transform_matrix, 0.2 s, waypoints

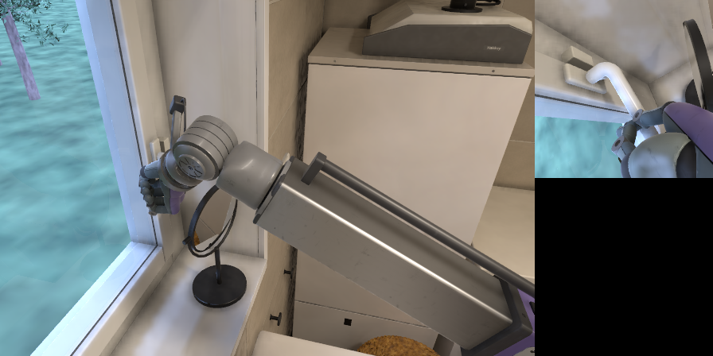R 731 565 1426, 61 74 -27, 37 -57 -73, 0, tips 33 78 94, 31 95 120, 5 29 74, -8 26 68, -19 29 64. Camera 144 637 1763, 74 -44 -51, -51 -86 0
matrix: 0.700 0.374 0.609 0.731 -0.341 -0.575 0.744 0.565 0.628 -0.728 -0.275 1.426; gripper: 0.000; thumb: 0.033 0.078 0.094; index: 0.031 0.095 0.120; middle: 0.005 0.029 0.074; ring: -0.008 0.026 0.068; little: -0.019 0.029 0.064

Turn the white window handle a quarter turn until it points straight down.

matrix: 0.679 0.299 0.671 0.742 -0.427 -0.582 0.692 0.550 0.597 -0.756 -0.267 1.413; index: 0.026 0.114 0.114; ring: -0.008 0.026 0.069; little: -0.019 0.029 0.065
